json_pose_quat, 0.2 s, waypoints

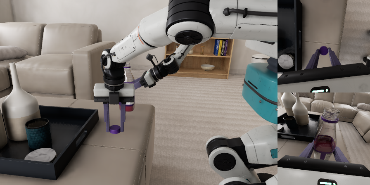R 612 -279 553, 86 -1 -51, -1 -100 0, 68. L 575 20 516, 5 -13 -99, -97 -24 -2, 39. Camera 391 663 888, 14 -93 -34, -99 -16 1
{"right": {"position": [0.612, -0.279, 0.553], "rotation": [0.003, 0.869, -0.006, 0.494], "gripper": 0.068}, "left": {"position": [0.575, 0.020, 0.516], "rotation": [0.034, 0.784, -0.617, 0.059], "gripper": 0.039}}

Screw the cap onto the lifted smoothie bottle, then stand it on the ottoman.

{"right": {"position": [0.589, -0.241, 0.561], "rotation": [-0.016, 0.869, 0.028, 0.494], "gripper": 0.063}, "left": {"position": [0.566, 0.010, 0.575], "rotation": [0.036, 0.770, -0.634, 0.067], "gripper": 0.000}}
